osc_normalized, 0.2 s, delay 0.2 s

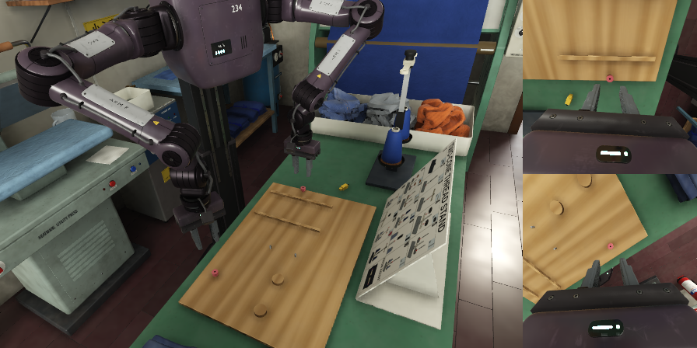R 410 -323 150, 0 0 -100, -13 -99 0, 36. L 308 109 98, 0 0 -100, -94 -33 0, 36. Base. Camera 999 -543 756, -68 47 -57, 62 78 -9

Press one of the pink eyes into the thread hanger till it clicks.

[0.000, 0.000, 0.000, 0.000, 0.000, 0.000, 0.35, 0.000, 0.002, -0.139, 0.000, 0.000, 0.000, 0.35, 0.000, 0.000, 0.000]
